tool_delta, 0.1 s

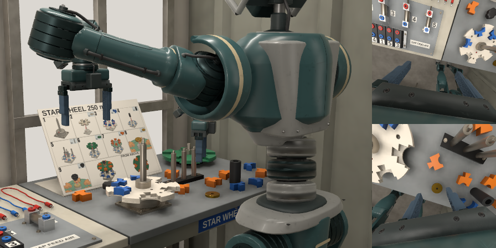R 53 394 1579, 0 100 0, 20 0 98, 59. L -244 216 1237, 0 100 -1, 71 0 71, 110. Base. Camera 527, 0 18 98, 100 -1 0

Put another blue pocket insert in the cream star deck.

R483514505500500513500 L500500500 B500500500
